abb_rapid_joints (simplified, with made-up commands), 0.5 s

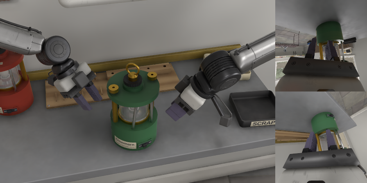R joints 8 46 -97 115 -19 -42 58, 105 -104 122, 24 49 -84, -78 61 14, 30. L joints 36 40 -104 99 73 -38 -92, 204 112 106, -35 -47 -81, 58 -79 20, 30. Torso joints 646. Base. Camera -558 140 786, 74 -16 -65, -21 -98 0
T_ROB_R: MoveAbsJ [8.3,45.8,-96.5,114.9,-19.4,-41.6,57.5], v10, fine, tool0;
T_ROB_R: g_MoveTo 30.3;
T_ROB_L: MoveAbsJ [36.1,39.6,-103.6,99.1,72.9,-37.7,-92.2], v10, fine, tool0;
T_ROB_L: g_MoveTo 30.1;
Set_torso [645.7];
Set_base [0.0,0.0,0.0];

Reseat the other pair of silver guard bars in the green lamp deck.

T_ROB_R: MoveAbsJ [43.7,41.0,-118.5,114.4,39.2,-39.0,25.7], v300, fine, tool0;
T_ROB_L: MoveAbsJ [12.9,43.5,-91.7,112.9,13.2,-48.0,-78.8], v200, fine, tool0;
Set_base [-0.1,-0.1,0.0];
